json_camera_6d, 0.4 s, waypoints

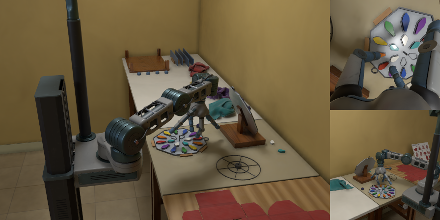R 144 106 1727, -9 92 38, -35 -39 85, 40, tips 0 -29 158, 124 0 138, 0 30 158, -124 0 138. Base. Camera 884, 0 -91 -42
{"arm": {"position": [0.144, 0.106, 1.727], "rotation": [-0.931, 0.062, -0.360, -0.355, -0.387, 0.851], "gripper": 0.040, "thumb": [0.000, -0.029, 0.158], "index": [0.124, 0.000, 0.138], "middle": [0.000, 0.030, 0.158], "ring": [-0.124, 0.000, 0.138]}, "base": [0.000, 0.000, 0.000]}

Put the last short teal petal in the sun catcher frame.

{"arm": {"position": [0.230, 0.143, 1.648], "rotation": [-0.892, 0.023, -0.450, -0.426, -0.371, 0.825], "gripper": 0.040, "thumb": [0.000, -0.029, 0.157], "index": [0.124, 0.000, 0.138], "middle": [0.000, 0.030, 0.158], "ring": [-0.124, 0.000, 0.138]}, "base": [0.000, 0.000, 0.000]}
